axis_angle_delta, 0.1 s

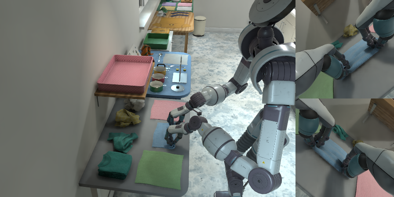R 492 -64 769, 17 0 -99, 97 19 16, 0, tips 22 47 153, 30 66 156, 6 65 154. L 494 96 769, 17 1 -99, -97 16 -16, 0, tips 23 -46 154, 37 -63 154, 6 -61 153. Base. Camera 456 1285 1892, 13 -82 -56, -99 -15 -1

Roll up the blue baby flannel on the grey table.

right position: -1.6 0.0 -0.1; rotation: -0.41 0.91 0.09 0.3; gripper: 0.0; thumb: 0.3 3.2 -1.4; index: -0.2 -2.4 -1.1; middle: 0.0 -1.0 -0.5
left position: -1.8 0.1 -0.2; rotation: 0.52 0.85 -0.08 0.5; thumb: 0.2 -3.4 -1.4; index: -0.9 1.8 -0.9; middle: 0.0 0.8 -0.5
